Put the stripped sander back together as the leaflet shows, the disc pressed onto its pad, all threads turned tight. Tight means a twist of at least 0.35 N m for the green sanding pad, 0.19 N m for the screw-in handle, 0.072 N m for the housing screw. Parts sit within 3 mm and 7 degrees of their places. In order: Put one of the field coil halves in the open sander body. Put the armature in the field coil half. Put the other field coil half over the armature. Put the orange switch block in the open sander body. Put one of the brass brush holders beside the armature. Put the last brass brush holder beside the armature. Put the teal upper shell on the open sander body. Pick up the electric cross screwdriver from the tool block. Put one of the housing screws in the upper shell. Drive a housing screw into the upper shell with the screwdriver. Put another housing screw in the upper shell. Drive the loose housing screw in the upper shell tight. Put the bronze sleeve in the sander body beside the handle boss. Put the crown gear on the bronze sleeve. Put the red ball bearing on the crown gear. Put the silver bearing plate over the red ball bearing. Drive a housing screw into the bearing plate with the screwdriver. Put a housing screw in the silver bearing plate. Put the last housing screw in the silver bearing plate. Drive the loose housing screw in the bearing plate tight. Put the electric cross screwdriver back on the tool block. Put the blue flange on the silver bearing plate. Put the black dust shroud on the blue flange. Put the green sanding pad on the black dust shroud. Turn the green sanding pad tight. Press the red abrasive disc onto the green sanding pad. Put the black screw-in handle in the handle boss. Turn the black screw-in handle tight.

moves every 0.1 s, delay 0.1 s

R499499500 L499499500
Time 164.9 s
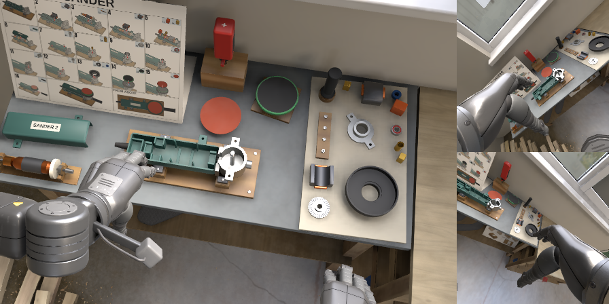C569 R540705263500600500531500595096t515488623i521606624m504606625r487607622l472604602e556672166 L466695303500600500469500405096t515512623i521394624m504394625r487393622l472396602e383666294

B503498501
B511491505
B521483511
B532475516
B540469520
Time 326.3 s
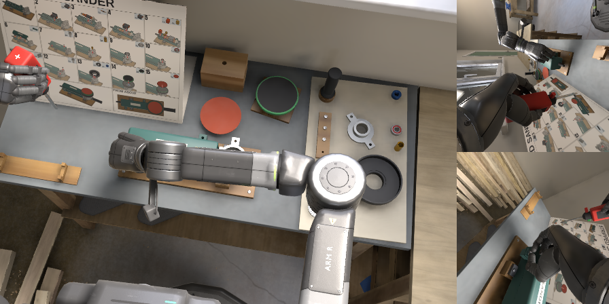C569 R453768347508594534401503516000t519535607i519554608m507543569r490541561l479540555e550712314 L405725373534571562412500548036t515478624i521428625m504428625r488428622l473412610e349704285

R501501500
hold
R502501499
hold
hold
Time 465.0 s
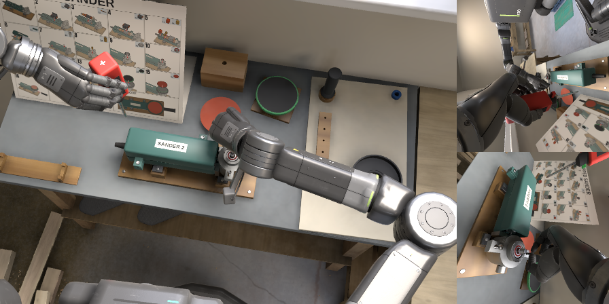C569 R508762359527590534417504555000t517535606i519554609m507544568r490541561l479540555e586710297 L445717366557569545440498580035t517478624i522428626m504428625r488429621l473412610e362700306

R501501499
hold
hold
Rt501502499r499500499
hold
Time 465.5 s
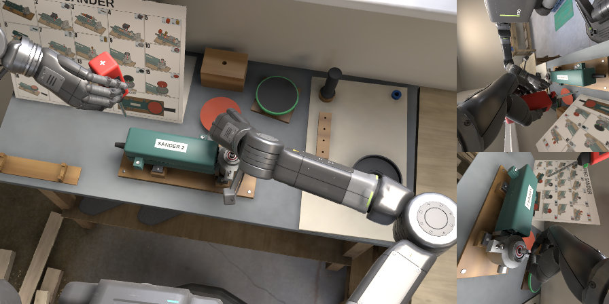C569 R508763359527590534417504555000t517535606i519554609m507544568r490541561l479540555e586710297 L445717366557569545440498580035t517478624i522428626m504428625r488429621l473412610e362700306

hold
hold
hold
hold
R500500499
hold
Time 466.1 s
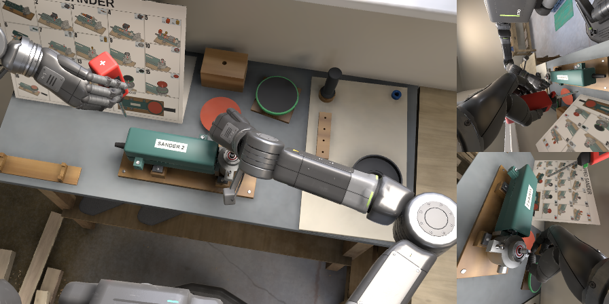C569 R508763359527590534417504555000t518535606i519554609m507544568r490541561l479540555e586710297 L445717366557569545440498580035t517478624i522428626m504428625r488429621l473412610e362700306

R500500499
R500500500
hold
R500500499
hold
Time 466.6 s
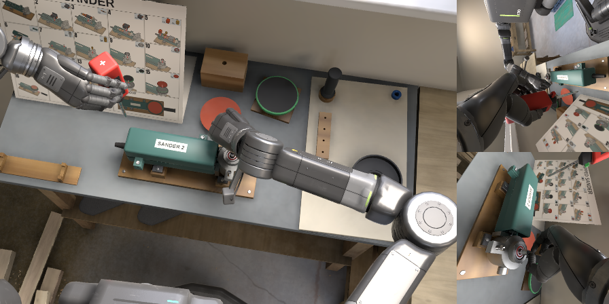C569 R507764359527590534417504555000t518535606i519554609m507544568r490541561l479540555e586711297 L445717366557569545440498580035t517478624i522428626m504428625r488429621l473412610e362700306

R501500498
R501500498
R501501499
hold
hold
hold
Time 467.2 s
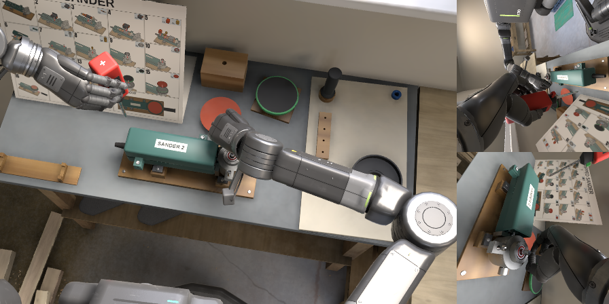C569 R507764359527590534417504555000t518535606i519554608m507544568r490541561l479540555e586711297 L445717366557569545440498580035t517478624i522428626m504428625r488429621l473412610e362700306

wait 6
Rt500501500i500499499
Rt500499500i500499500
Ri500501500
Rt500498500i500502500
Rt500497500i500503500
Rt500495501i499508500m500500502r500500501l500500501
Rt500496500i499508499r500500502l500500502
Rt500499500m500499503r500500503
Rm500500504l500500502
Rr500500502
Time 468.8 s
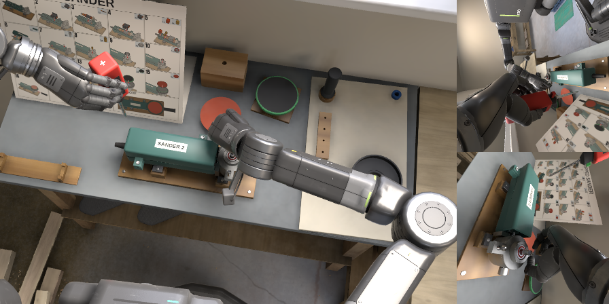C569 R507764359527590534417504555009t518529607i518563608m507543571r490541563l478540557e586711297 L445717366557569545440498580035t517478624i522428626m504428625r488429621l473412610e362700306

Rr500500502
Rl500499501
hold
Rr500500501
R501494498l501500501
R500486497500499500500l501500501
R500479492499496501500
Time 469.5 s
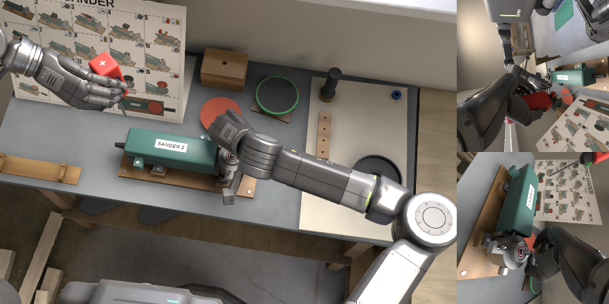C569 R507764359527590534417504555008t518530607i518563608m507543574r490541566l478539559e586711297 L445717366557569545440498580035t517478624i522428626m504428625r488429621l473412610e362700306

R499478484497491503500
R498482477495487504500
R497489475494485504500e511491489
R498494474493484504500
R497496474493484504500
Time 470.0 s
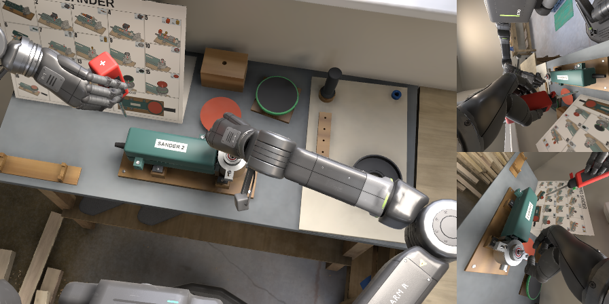C569 R506755351517593533408503540008t518530607i518563608m507543574r490541566l479539560e590706293 L445717366557569545440498580035t517478624i522428626m504428625r488429621l473412610e362700306

R497502476494486504500
R498510481495488503500
R499515487497492502500
R500514493
R500510497
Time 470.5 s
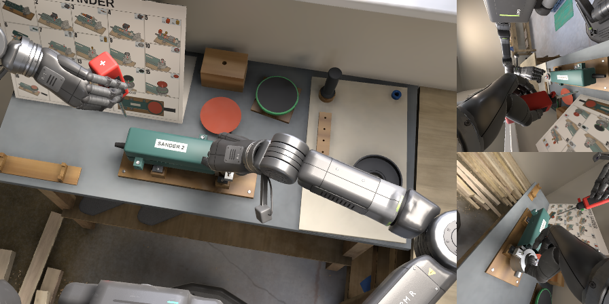C569 R504758340505596526401500517008t518530607i518563608m507543574r490541566l479539560e594709289 L445717366557569545440498580035t516478624i522428626m504428625r488429621l473412610e362700306

hold
hold
hold
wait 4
R501502499499499501500
R501506499
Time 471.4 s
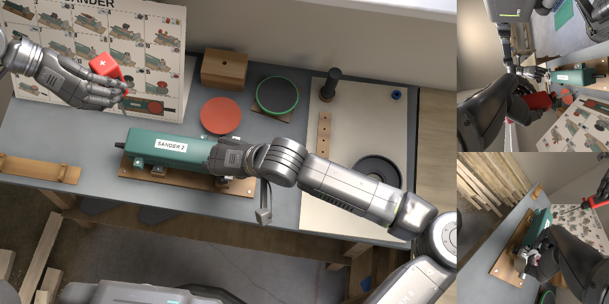C569 R504761340505596526401500517008t518530607i518563608m507543574r490541566l479539560e594710289 L445717366557569545440498580035t516478624i522428626m504428625r488429621l473412610e362700306

R501507499
R501505499
hold
hold
hold
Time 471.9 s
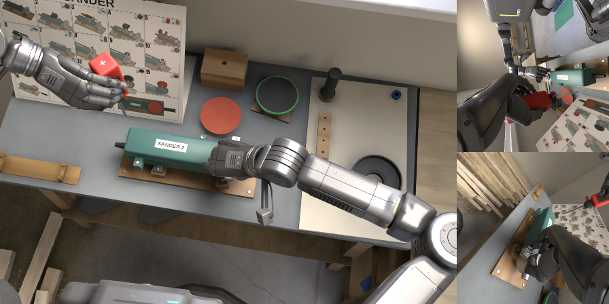C569 R504764340504597525401500516008t518530607i518563608m507543574r490541566l479539560e594712289 L445717366557569545440498580035t516478624i522428626m504428625r488429621l473412610e362700306

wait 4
Rt499505500i500495500
hold
hold
Rt500502500i500495500
Ri501495500
Rt501501500i501495500
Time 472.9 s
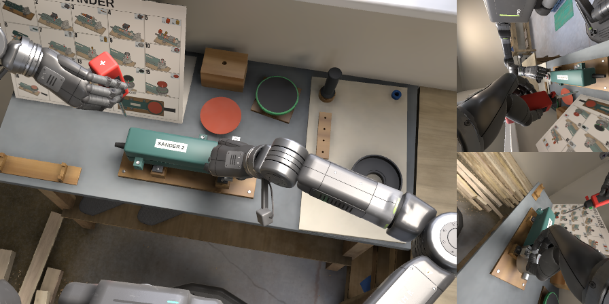C569 R504764340504597525401500516000t517535607i518557608m507543574r490541566l479539560e594712289 L445717366557569545440498580035t516478624i522428626m504428625r488429621l473412610e362700306

Rt501502500i501495500
Rt500499500i500499500
Rt500501498i500498498m500500499r500500499l500500499
Rm500500497r500500497l500500498
Rt500504498i500497499
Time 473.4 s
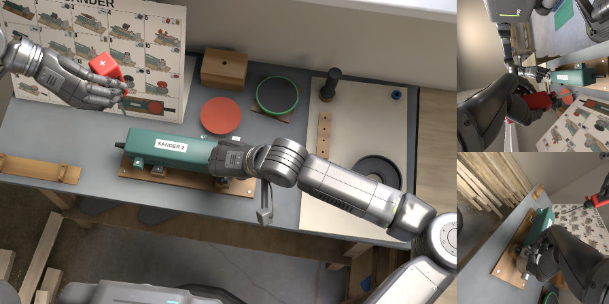C569 R504764340504597525401500516000t517535606i519554608m507543573r490541566l478539559e594712289 L445717366557569545440498580035t516478624i522428626m504428625r488429621l473412610e362700306

Rm500500497r500500497l501500497
Rm500500497r500500497
Rt500503499
hold
hold
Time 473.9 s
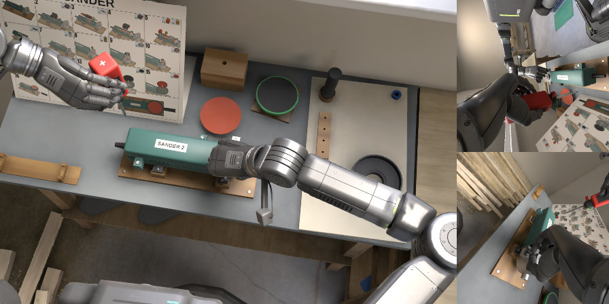C569 R504764340504597525401500516000t517535606i519554608m507544569r490540561l479539556e594712289 L445717366557569545440498580035t516478624i522428626m504428625r488429621l473412610e362700306

R501499498
R501499497
R500499497
R500499496
hold
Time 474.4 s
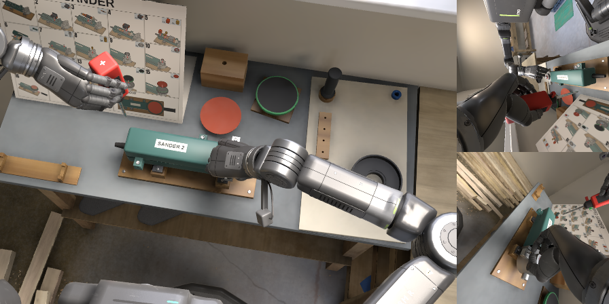C569 R504764339504597525401500516000t517535607i519554609m507544568r490540561l479539556e594712289 L445717366557569545440498580035t516478624i522428626m504428625r488429621l473412610e362700306

R501499496
hold
R501500497
hold
R501500498
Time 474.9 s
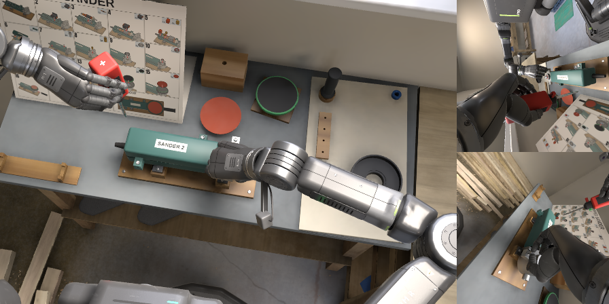C569 R504763338504597525401500516000t517535607i519554609m507544568r490540561l479539556e595712288 L445717366557569545440498580035t516478624i522428626m504428625r488429621l473412610e362700306

hold
hold
Rt501502499r500501499l500501499
hold
Ri500498499
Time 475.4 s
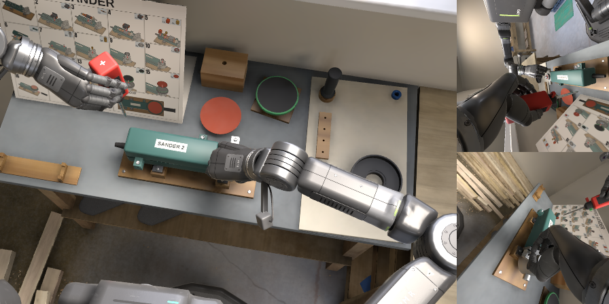C569 R504764338504597525401500516000t517538606i519552607m507543568r490541561l479540555e595712288 L445717366557569545440498580035t516478624i522428626m504428625r488429621l473412610e362700306

hold
hold
Ri500499500
Rt499500500i500501500 Lt499459483m500513495
Rt500499500
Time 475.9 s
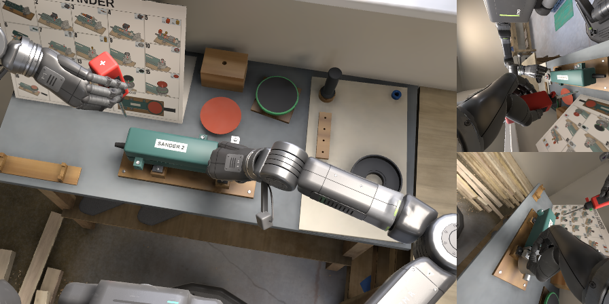C569 R504764338504597525401500516000t518538605i519552607m507543568r490541560l479540555e595712288 L445717366557569545440498580035t516478624i522428626m504428625r488429621l473412610e362700306

Rt500498500i500502500
Rt501493501i499509500m500500502r500500502l500500502
Rt500492500i498511500m500499503r500499503
Rt500495500m500500505r500499504
Rt500499500m500500502r500499503l500500502
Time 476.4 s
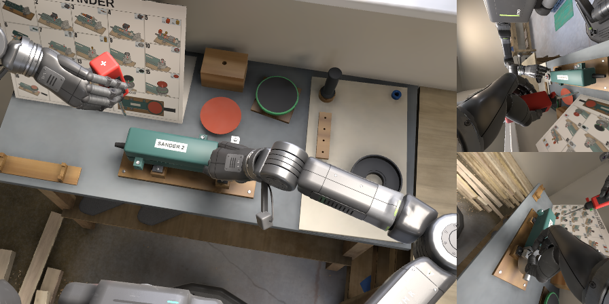C569 R504764338504597525401500516008t518530606i518562607m507543571r490540563l478540557e595712288 L445717366557569545440498580036t515478624i522428626m504428625r488428621l473412610e362700306

Rt500500501m499500502r500500502
Rm499500502r500500502 Lt502459483
R500497499r500500501
R500495499l500499501
R501493499
R501493498
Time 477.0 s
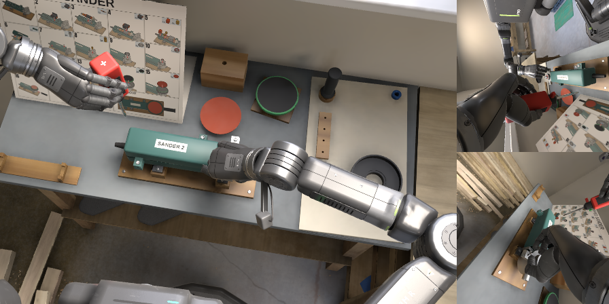C569 R504763338504597525401500516008t518530607i518564608m506543574r490540566l478540558e595711288 L445717366557569545440498580036t515478624i522428626m504428625r488428621l473412610e362700306

Rl501500501
R500497499l501500501
hold
hold
hold
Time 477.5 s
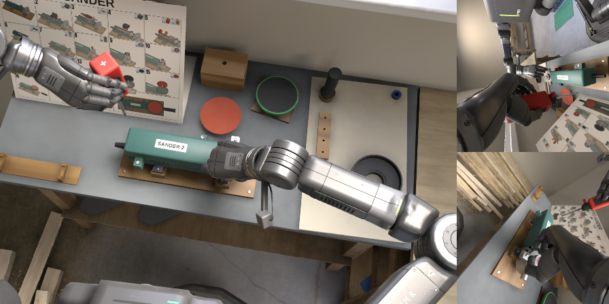C569 R504761338504597525401500516008t518530607i518564608m506543574r490540566l479539560e595711288 L445717366557569545440498580036t515478624i522428626m504428625r488428621l473412610e362700306

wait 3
R499499498502500493500
R497500498503499486500e484483517 Lt503459483
R496500498503499482500
R496500499503499482500
R496499499503499482500
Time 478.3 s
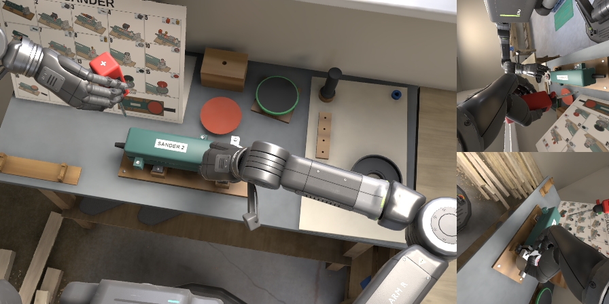C569 R503761338522593529403518515008t518530607i518564608m506543574r490540566l479539560e589705294 L445717366557569545440498580036t516478624i522427626m504428625r488428621l473412610e362700306

R497500498503499483500
R498500498503499485500
R499500498503500489500
hold
R500499499
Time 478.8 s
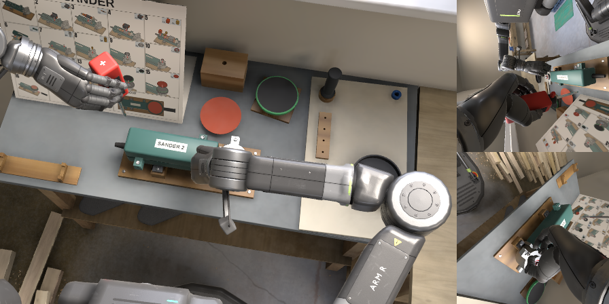C569 R502761338545583534410542516008t518530607i518564608m506543574r490540566l479539560e577699302 L445717366557569545440498580036t516478624i522427626m504428625r488428621l473412610e362700306

hold
R501499499500499500500
hold
R501499499500500500500
hold
hold
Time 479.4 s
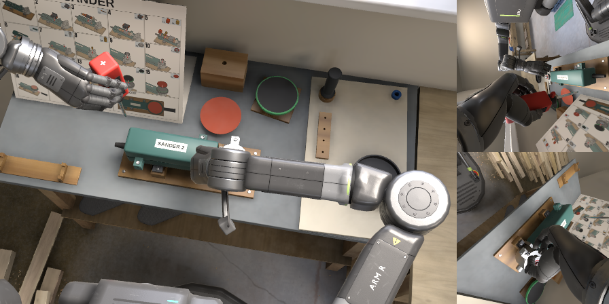C569 R502761338545583534411542515008t518530607i518564608m506543574r490540566l479539560e577698303 L445717366557569545440498580036t516478624i522427626m504428625r488428621l473412610e362700306

R501502499
R502504499
R503505499
R503504499
hold
hold
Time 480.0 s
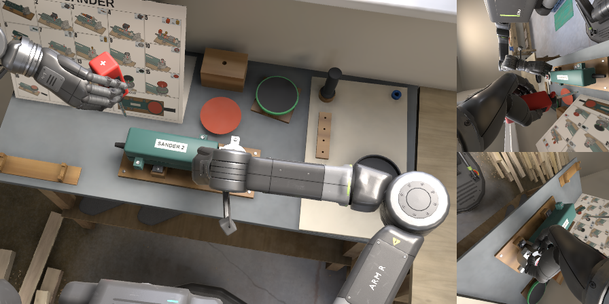C569 R503764338545583534411542515008t518530607i518564608m506543574r490540566l479539560e577700303 L445717366557569545440498580036t516478624i522427626m504428625r488428621l473412610e362700306

hold
Rt500505500i501495501
R501499499
Ri501495500
Ri500494500
Ri500494500
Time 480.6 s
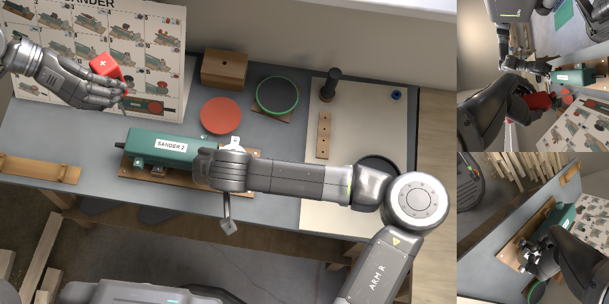C569 R503764338545583534411542515002t518535607i519560609m506543574r490540566l479539560e577700302 L445717366557569545440498580036t516478624i522427626m504428625r488428621l473412610e362700306

Rt500501500i501494500
Rt500502500i501495499
Rt500503500
Rt500501498i500498498m500501499l500500499
Ri500497498m500500497r500500498l500500498
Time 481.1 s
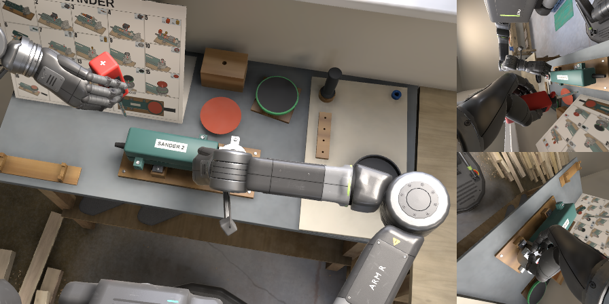C569 R503764338545583534411542515000t517535607i519554609m506543574r490540566l479539560e577700302 L445717366557569545440498580036t516478624i522427626m504428625r488428621l473412610e362700306

Rr500500497l500500497
Rt501503499i501496499m500500497r500500497
Rt501504499m500500497r500500497l500500498
hold
hold
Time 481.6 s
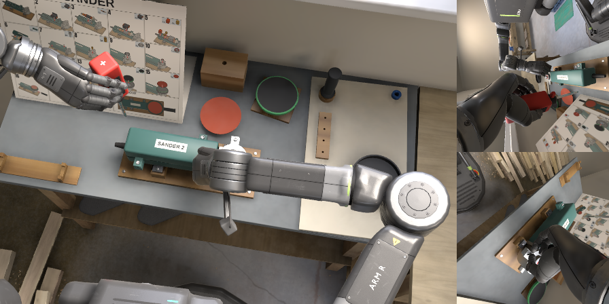C569 R503764338545583534411542515000t517534607i519553609m506543570r490540563l479540557e577700302 L445717366557569545440498580036t516478624i522427626m504428625r488428621l473412610e362700306

Ri500497498m500501499r500501499l500501499
hold
hold
R502498499499500505500
R503497499498500510500
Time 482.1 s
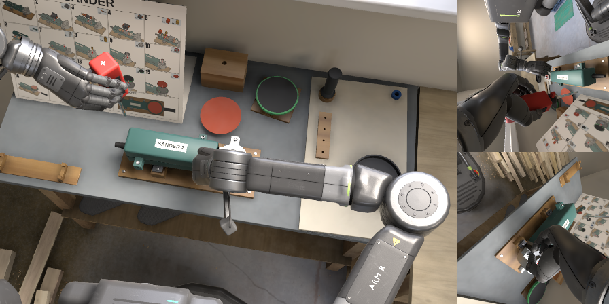C569 R503764338545583534411542515000t518535607i519553609m506544568r490541561l478541555e577700302 L445717366557569545440498580036t516478624i522427626m504428625r488428621l473412610e362700306

R504496499497500514500
R504497499496500516500
R504497499496500516500
R503498500496500516500 Lt503459483r499506498
R503498500496500516500
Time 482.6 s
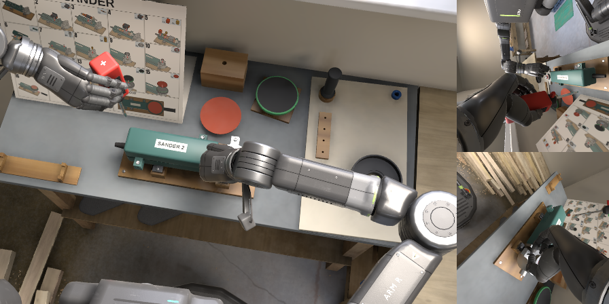C569 R504763338521594528403518513000t518535607i519553609m506544568r490541561l478541555e590707294 L445717366557569545440498580036t516478624i522427626m504428625r488428621l473412610e362700306

R504498500496500517500e516512483
R505498499496500515500
R504498499497500513500
R502499499498500508500
hold
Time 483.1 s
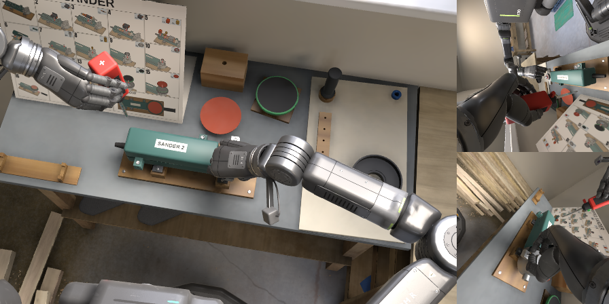C569 R504763338497598522401494513000t518535607i519553609m506544568r490541561l478541555e596712287 L445717366557569545440498580035t517478624i521427626m504428625r487429621l473412610e362700306

R500499499500500501500
hold
hold
hold
hold
R500500498504500497500
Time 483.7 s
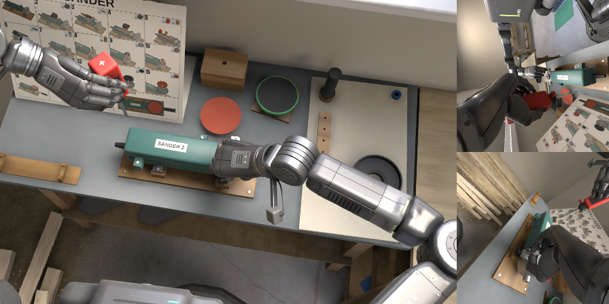C569 R504763338494598521401491513000t518535607i519553609m506544568r490541561l478541555e596713286 L445717366557569545440498580035t517478624i521427626m504428625r487429621l473412610e362700306

R499501498508500495500
R498500498507500496500
R499500498
hold
R500500499
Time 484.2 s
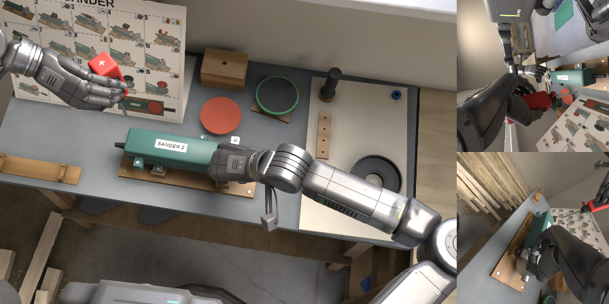C569 R503763338499596529401495513000t518535607i519553609m506544568r490541561l478541555e596712287 L445717366557569545440498580035t517478624i521427626m504428625r487429621l473412610e362700306

R499499499 Lt501459483r501505499
hold
hold
hold
hold
hold
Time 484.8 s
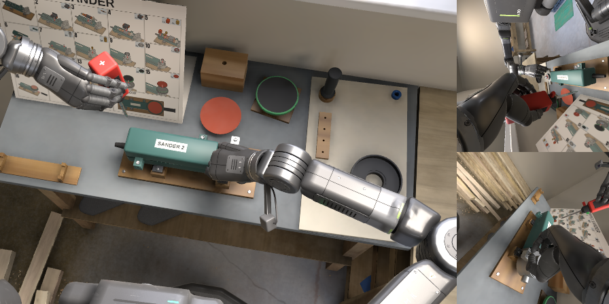C569 R503763338499596529401495513000t518535607i519553609m506544568r490541561l478541555e596712287 L445717366557569545440498580035t517478624i521427626m504428625r488429621l473412610e362700306

hold
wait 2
R501499500
hold
R501500500
hold
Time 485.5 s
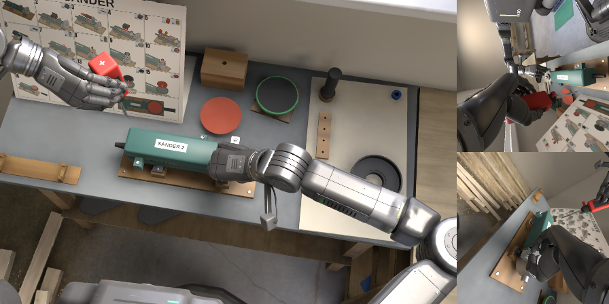C569 R503763339499596529401495513000t518535607i519553609m506544568r490541561l478541555e596712287 L445717366557569545440498580035t517478624i521427626m504428625r488429621l473412610e362700306

R501500499 Lt500459483r500505499
R501500499
R501501499
hold
hold
R500501498
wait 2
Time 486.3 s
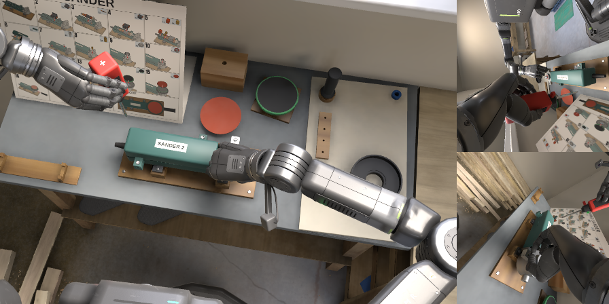C569 R503764339499596529401495513000t518535607i519553608m506544568r490541561l478541555e596713287 L445717366557569545440498580035t516478624i521428626m504428625r488429621l473412610e362700306

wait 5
Rt500502499i500498499
Rt500501500i500499500
Rt500499500i500501500
Rt500498500i500502500
Rt500497500i499503500
Rt500496500i499504500
Rt500492500i499512500m500500502r500500502l500500501
R501499499t499488501i498516500m500499503l501499503
Rt499491500m500499504r500500503l501498503
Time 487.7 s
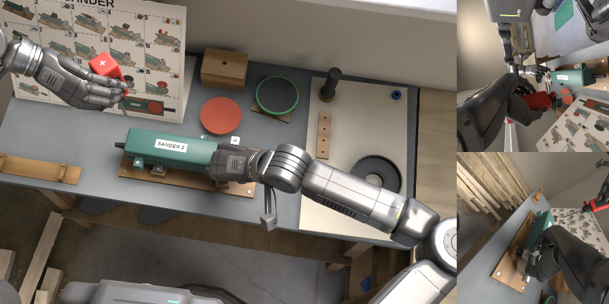C569 R503764339499596528401495513007t517530607i518558608m506544569r490541561l478541555e596713287 L445717366557569545440498580035t516478624i521428626m504428625r488429621l473412610e362700306

Rt500496499m500500504l501499503
Rt500501499r500500502l500500502
Rr500500502l500500501
hold
hold
hold
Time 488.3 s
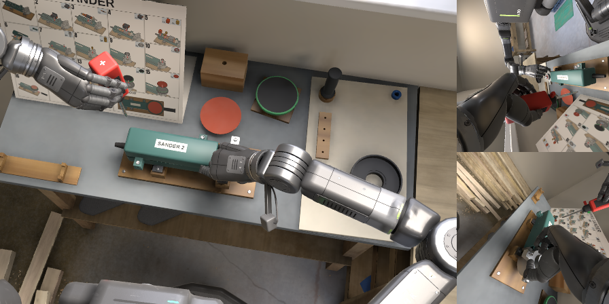C569 R503764339499596529401495513020t517523607i517571608m506544574r490540566l479539559e596713287 L445717366557569545440498580035t516478624i521428626m504428625r488429621l473412610e362700306

hold
R501493499 L506498496500501500500
R501482500499501500500 L515499490e502497502
R506474503499504501500 L528499484500502500500e505496505
R514473507498510503500 L539499478500503500500e508496508
R521480510497515504500 L546499474500503500500e512495511
R525489513496517504500 L549499472500503500500e513494512
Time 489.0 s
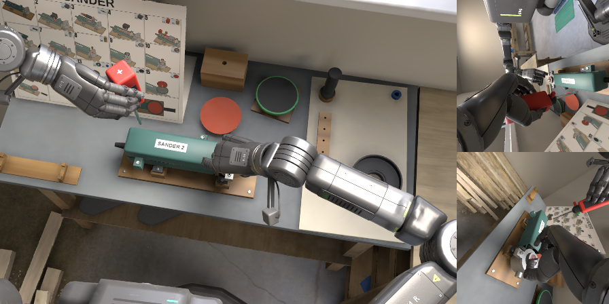C569 R506756340499596527402494520020t517523607i517571608m506544574r490540566l479539559e597710286 L455718360558569543442498581035t516478624i521428626m504428625r488429621l473412610e364699308

R525498514496518504500 L548499472500503499500e518494515
R525505513495518504500 L547502473500503499500e520494516
R525504514496518504500 L548499473500504499500e523492517
R525506513496519504500 L548500472500504499500e527491518
R525505513496519504500 L546500473500503499500
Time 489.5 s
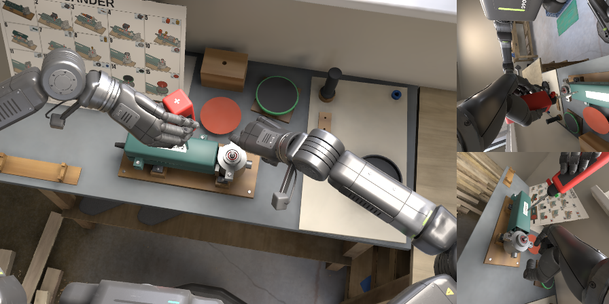C569 R519755348499598519414490550020t517523607i517571608m506544574r490540566l479539559e602709279 L481718346561569539447499585035t516478624i521428626m504428625r488429621l473412610e374695316

R525504514496518504500 L543499475500503499500
R525505514496518503500 L532502480
R524505513496518503500 L518506489
R524505513496518504500 L506507495e506500503
R523504514496518504500 Le500500500
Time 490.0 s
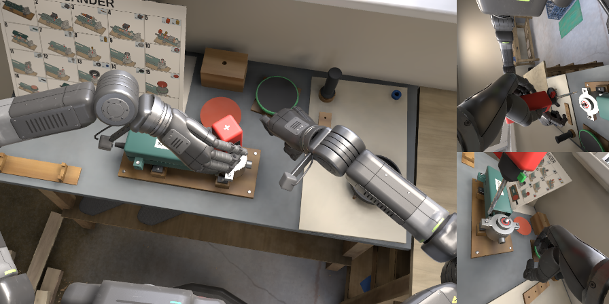C569 R534759356497599511439490579020t517523607i517571608m506544574r490540566l479539559e604711275 L501721336563569537450499587035t516478624i521428626m504428625r488429621l473412610e387693323

R524504514496519504500
R524504514496519504500
R525505513496518503500e500499500
R525505513497518503500e500498500
R525505514497519504500
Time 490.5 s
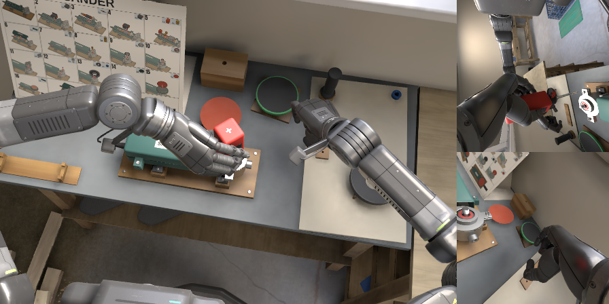C569 R545761363493600505467493594020t517523607i517571608m506544574r490540566l479539559e605711275 L501721335563568537450499587035t516478624i521428626m504428625r488429621l473412610e386692323

R525505513498519505500
R524505513499518505500
R525504513500518504500
R525504513501519504500
R525504513502519505500
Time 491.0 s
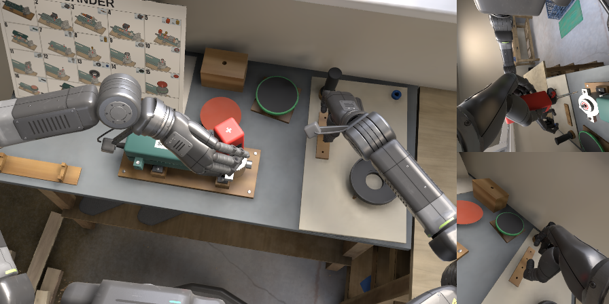C569 R560765371485599506504495600020t517523607i517571608m506544574r490540566l479539559e605713274 L501721335563569537450499587035t516478624i521428626m504428625r488429621l473412610e386692323

R524505512502518505500
R524505512503518504500
R524505512504519504500
R524504512504518505500e498503503
R524505512503518505500
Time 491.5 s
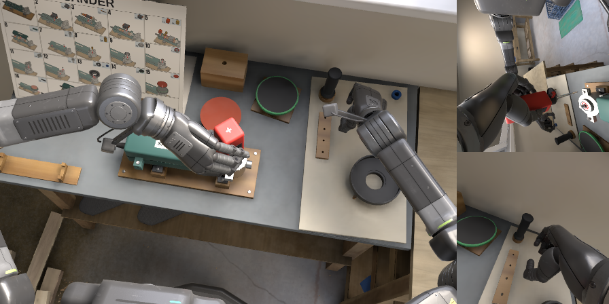C569 R573768378480596517538492592020t517523607i517571608m506544574r490540566l479539559e604716275 L501721335563569537450499587035t516478624i521428626m504428625r488429621l473412610e386692323

R524504512503518504500
R523505512503519504500
R523504512504519505500
R524506511504519505500
R523505512504518504500
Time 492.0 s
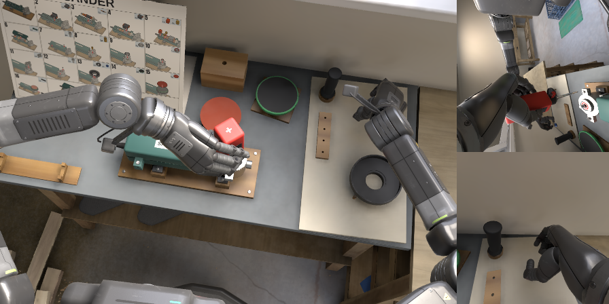C569 R585771385478594528564492576020t517523607i517571608m506544574r490540566l479539559e602719277 L501722336563569537450499587035t516478624i521428626m504428625r488429621l473412610e386692323

R523505512503518504500
R523504512503518505500
R523504512503519505500
R523505512503519504500e487503517
R523505512504518504500
